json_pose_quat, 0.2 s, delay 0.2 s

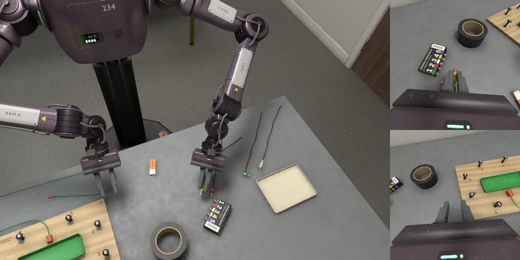R 512 -97 119, 71 0 -71, 0 -100 0, 28. L 563 201 65, 58 -38 -72, -54 -84 0, 9. Camera 941 23 1013, -53 19 -83, 30 95 3
{"right": {"position": [0.512, -0.097, 0.119], "rotation": [0.000, -0.924, -0.002, -0.383], "gripper": 0.028}, "left": {"position": [0.563, 0.201, 0.065], "rotation": [0.107, 0.890, -0.263, 0.358], "gripper": 0.009}}

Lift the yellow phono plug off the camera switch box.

{"right": {"position": [0.512, -0.097, 0.118]}, "left": {"position": [0.522, 0.139, 0.062], "rotation": [0.053, 0.917, -0.131, 0.372], "gripper": 0.000}}
